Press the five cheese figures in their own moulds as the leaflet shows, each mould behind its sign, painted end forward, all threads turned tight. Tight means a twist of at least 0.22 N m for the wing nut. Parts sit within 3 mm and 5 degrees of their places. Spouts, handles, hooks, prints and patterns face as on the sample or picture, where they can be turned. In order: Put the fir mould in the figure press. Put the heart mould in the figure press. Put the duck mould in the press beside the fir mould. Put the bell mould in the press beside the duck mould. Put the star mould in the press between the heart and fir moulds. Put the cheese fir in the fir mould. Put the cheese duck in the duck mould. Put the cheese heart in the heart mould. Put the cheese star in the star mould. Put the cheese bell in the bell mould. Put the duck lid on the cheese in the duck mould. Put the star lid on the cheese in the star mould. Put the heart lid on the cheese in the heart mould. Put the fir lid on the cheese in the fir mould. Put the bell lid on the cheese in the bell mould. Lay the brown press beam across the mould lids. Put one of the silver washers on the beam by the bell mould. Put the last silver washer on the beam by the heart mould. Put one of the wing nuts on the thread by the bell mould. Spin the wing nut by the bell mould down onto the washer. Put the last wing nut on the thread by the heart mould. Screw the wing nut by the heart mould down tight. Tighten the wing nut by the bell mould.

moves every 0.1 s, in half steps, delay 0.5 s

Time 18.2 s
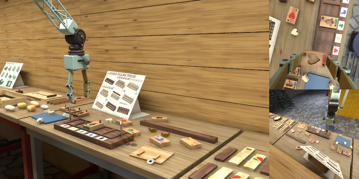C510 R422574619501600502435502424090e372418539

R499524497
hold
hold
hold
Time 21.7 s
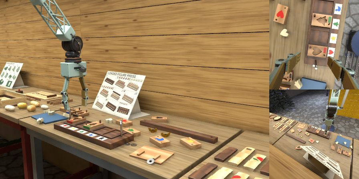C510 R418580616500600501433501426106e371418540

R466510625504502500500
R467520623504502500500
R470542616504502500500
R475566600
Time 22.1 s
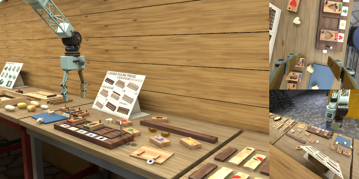C510 R411575642500600499431499427106e366428553

R480582574
R489584545
R495566522507502499500
R498546510
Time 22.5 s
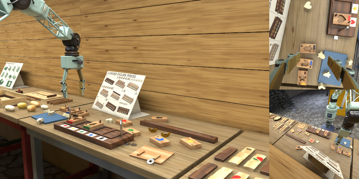C510 R404576668500600498430498428106e363447569

R499526502
hold
R500502500
hold
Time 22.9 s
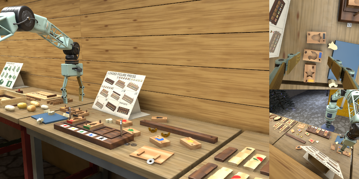C510 R400591684500600498430498429106e362469581

hold
hold
R498510499
R498520499
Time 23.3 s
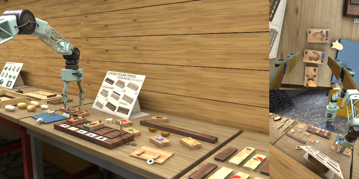C510 R400598685500600500429500429106e362471582

R500534500
R500538500
R499532502
R499520502
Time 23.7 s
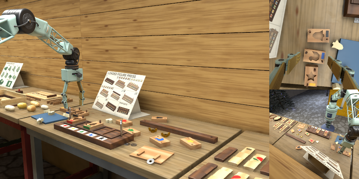C510 R399598685500600500429500429106e362470581

R500508500
hold
hold
hold
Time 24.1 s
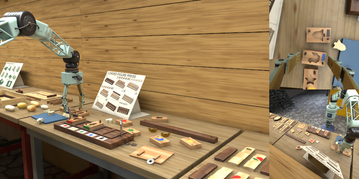C510 R399604685500600500429500429106e362473583

R500500500500500500477
R500500500
hold
hold
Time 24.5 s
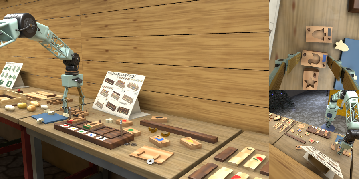C510 R399607685500600500429500429106e362475583

R500498500
R500486500
R501468498
R508438488
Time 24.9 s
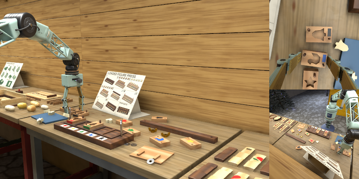C510 R399606685500600500429500429093e362475583

R515416472
R531412441497498501500
R546432416
R557458396
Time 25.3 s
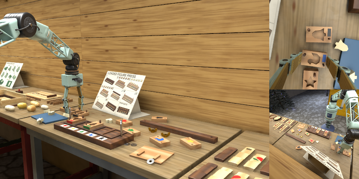C510 R399606685500600500429500429091e362474583

R561478389
R561492387497498501500
R562498385
R562498385
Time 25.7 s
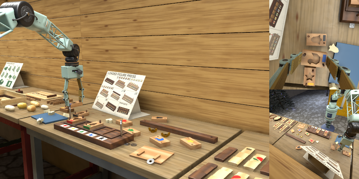C510 R403590679501600501430502429091e363460576

R561500387
R561500387496498500500
R563500388
R564500386496498500500
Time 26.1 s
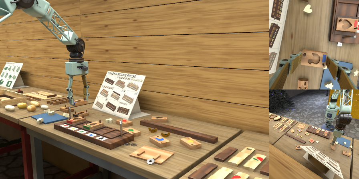C510 R415584656500600502430502428091e370441562

R562502385
R561500387
R563500388496498500500
R561502387
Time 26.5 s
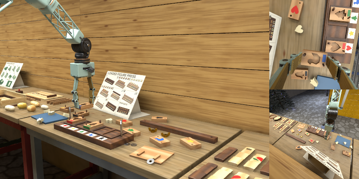C510 R429584631500600502431502428091e378430548

R561506387496498498500
R556512398
R549520410
R538532434
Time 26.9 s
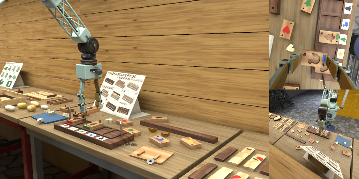C510 R442584606500600502432501427091e386423534

R525538454
R515532476
R506524492
R501510498
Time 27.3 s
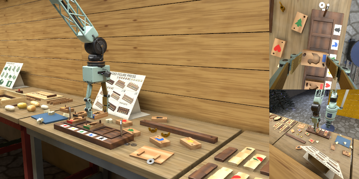C510 R455585582500600502433501426091e394418522

hold
hold
hold
hold
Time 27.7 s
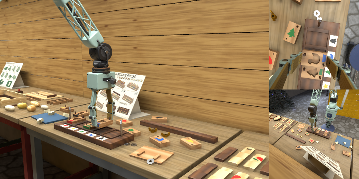C510 R461592571500600501433500426091e401421518

R500506500
R500512500
R500516500
R500516500
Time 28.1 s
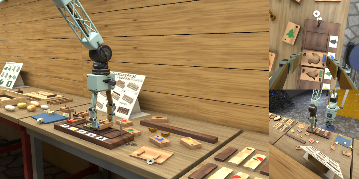C510 R461593571500600500433500426091e401421519

R500514500
R500510500
R498510499
R500510500
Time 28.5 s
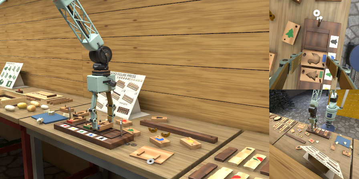C510 R461595571500600500433500426091e401422519

hold
hold
R500500500500500500515
hold
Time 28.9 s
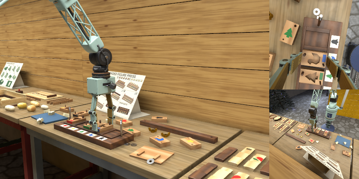C510 R461598571500600500433501426091e403424520

hold
hold
hold
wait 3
R502492501
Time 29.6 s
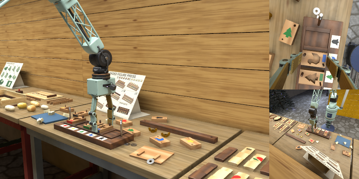C510 R461599571500600500433500426091e403424520

R502478501
R496462509
R486448527
R471450555499498502500
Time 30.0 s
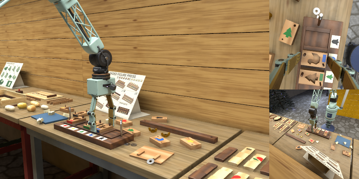C510 R461599571500600500433500426106e403424520

R457462586
R450480607498498499500
R444492615
R443498617500498500500
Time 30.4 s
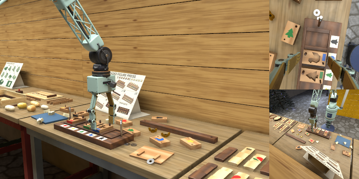C510 R461594572500600501433501426106e401422519

R445502618
R445502618504498502500
R444502615504496502500
R444502615
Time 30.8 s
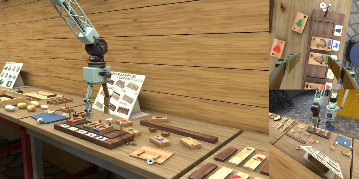C510 R453586588500600500434500425106e393421526

R445502618
R445502618504498500500
R443504617
R447510614504498500500
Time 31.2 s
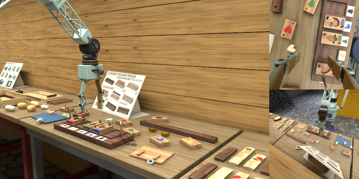C510 R440585614500600498435499424106e385428541

R450522611504498500500
R455536596504498500500
R466550570
R482550540
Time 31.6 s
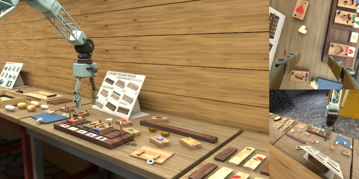C510 R428585639500600498436499423106e378438555

R494540519
R499522506
hold
hold
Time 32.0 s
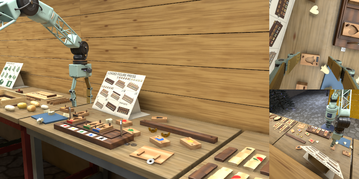C510 R417589663500600498437499422106e371453569

R503500499502498501500
hold
hold
R500508500
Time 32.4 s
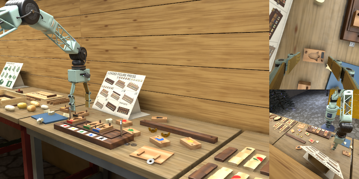C510 R414597669500600499437499422106e370460573

R500520500
R500532500
R500538500
R500530500
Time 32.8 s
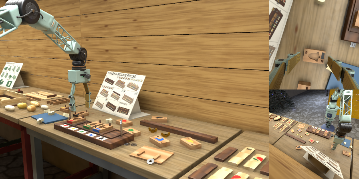C510 R415598668500600500438500422106e371460573

R500520500
hold
hold
R500500500
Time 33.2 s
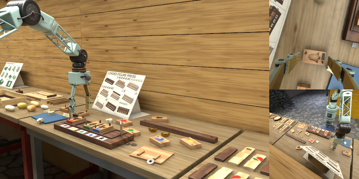C510 R415602668500600500438500422106e371462574

hold
R500502500500500500477
hold
hold
